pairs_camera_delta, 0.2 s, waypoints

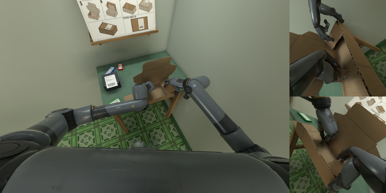R 184 -47 717, -7 40 91, -71 -66 24, 76, tips 17 0 123, 28 93 125, 6 94 125, -13 40 67. L 9 -37 736, -29 16 94, -78 54 -33, 0, tips 16 -42 123, 24 -56 124, 6 -54 125, -14 -43 57. Base. Head 2 58. Camera 1446, 0 -53 -85

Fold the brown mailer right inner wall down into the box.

R: position x=+1 y=+0 z=+2 rotation rx=-0.2 ry=+0.1 rz=+0.1 grip=-2 thumb thumb_x=+0 thumb_y=+0 thumb_z=+0 index index_x=+0 index_y=-1 index_z=+0 middle middle_x=+0 middle_y=-5 middle_z=+0 ring ring_x=+0 ring_y=+0 ring_z=+0 | L: position x=+0 y=+5 z=+11 rotation rx=-0.4 ry=-0.5 rz=+0.1 thumb thumb_x=+4 thumb_y=-30 thumb_z=-15 index index_x=-1 index_y=+16 index_z=-7 middle middle_x=+0 middle_y=+16 middle_z=-9 ring ring_x=+0 ring_y=+0 ring_z=+0 | base forward=+0 left=+0 turn_left=+0.0 | head pan=-0.1 tilt=-0.1
